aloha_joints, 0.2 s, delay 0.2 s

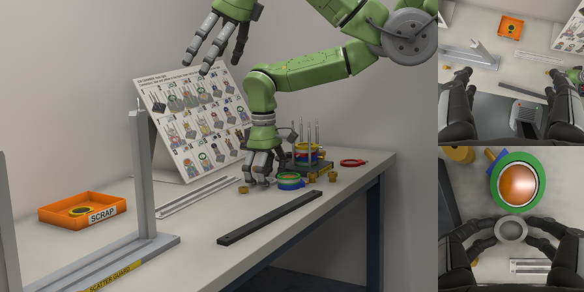R joints -23 32 5 41 152 92 83, 548 0 2, 0 0 -100, -3 100 0, 49, tips 18 -32 132, 18 33 132, -18 32 132, -18 -33 132. L joints 21 -35 80 90 134 136 -149, 469 322 348, 47 8 -88, 17 -98 0, 126, tips 18 74 147, 18 -74 147, -18 -74 147, -18 74 147. Torso joints 847. Base. Camera -234 1352 478, 55 -80 -23, -83 -55 -5
[0.365, -0.616, 1.390, 1.578, 2.346, 2.375, -2.603, 1.00, 0.018, 0.074, 0.147, 0.018, -0.074, 0.147, -0.018, -0.074, 0.147, -0.018, 0.074, 0.147, -0.400, 0.551, 0.088, 0.708, 2.661, 1.610, 1.457, 0.39, 0.018, -0.032, 0.132, 0.018, 0.033, 0.132, -0.018, 0.032, 0.132, -0.018, -0.033, 0.132, 0.847, 0.000, 0.000, 0.000]

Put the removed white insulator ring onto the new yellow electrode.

[0.364, -0.611, 1.389, 1.572, 2.346, 2.374, -2.603, 1.00, 0.018, 0.074, 0.147, 0.018, -0.074, 0.147, -0.018, -0.074, 0.147, -0.018, 0.074, 0.147, -0.400, 0.580, 0.059, 0.674, 2.681, 1.561, 1.476, 0.21, 0.018, -0.031, 0.132, 0.018, 0.026, 0.130, -0.018, 0.026, 0.129, -0.018, -0.026, 0.129, 0.847, 0.000, 0.000, 0.000]
